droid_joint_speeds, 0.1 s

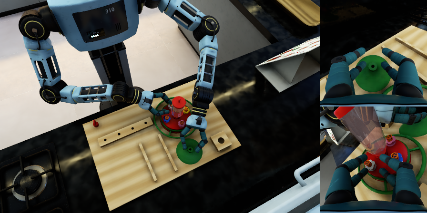R joints 23 18 -58 108 -154 39 -56, 445 132 74, 46 78 -43, 64 -63 -45, 25, tips 19 -21 131, 19 21 131, -19 21 130, -19 -21 131. L joints 56 46 -75 82 -94 13 -109, 659 141 77, 70 -57 -43, -63 -77 0, 35, tips 18 26 131, 19 -26 131, -19 -26 131, -19 26 131. Torso joints 794. Base. Camera 805 -78 880, -41 20 -89, 42 91 1

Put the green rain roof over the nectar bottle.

[0.00, 0.00, 0.00, 0.00, 0.00, 0.00, 0.00, 0.77, 0.000, 0.000, 0.000, 0.000, 0.000, 0.000, 0.000, 0.000, 0.000, 0.000, 0.000, 0.000, 0.00, 0.00, 0.00, 0.00, 0.02, 0.00, -0.01, 0.68, 0.000, 0.000, 0.000, 0.000, 0.000, 0.000, 0.000, 0.000, 0.000, 0.000, 0.000, 0.000, 0.000, 0.000, 0.000, 0.00]
